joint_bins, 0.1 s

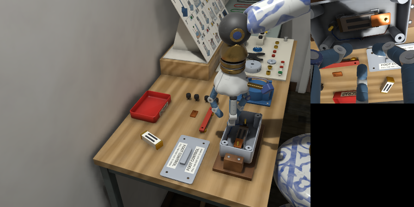R joints -23 -5 -3 118 -1 66 -32, 364 105 114, 1 0 -100, 62 78 0, 35, tips 0 -25 146, 22 13 147, -22 12 146. Torso joints 414. Base. Camera 235 748 638, 39 -71 -59, -90 -42 -10

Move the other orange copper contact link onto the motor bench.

123 123 130 134 129 126 101 62 128 128 128 128 128 128 128 128 128 128 128 128 128
